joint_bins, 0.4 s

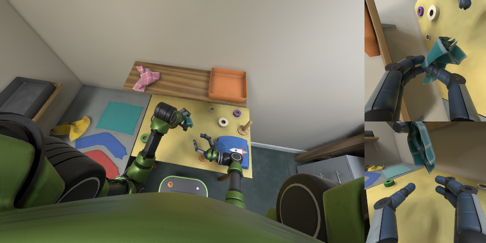R joints 11 -18 84 84 -93 -22, 400 -55 150, 71 70 -8, 70 -71 1, 40, tips 0 -29 145, 12 28 146, -12 28 146. L joints -20 -6 125 2 -107 -16, 484 37 272, 64 -46 -62, -48 39 -78, 0, tips 0 6 141, 12 -9 145, -12 -6 144. Torso joints 751. Base. Camera 95 8 957, 45 6 -89, 13 -99 0

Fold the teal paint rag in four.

96 121 127 148 182 99 70 128 130 128 128 127 129 128 126 127 128 128 128 128 128 128 0 128 128 128 128 128 128 128 128 128 128 128 128 128
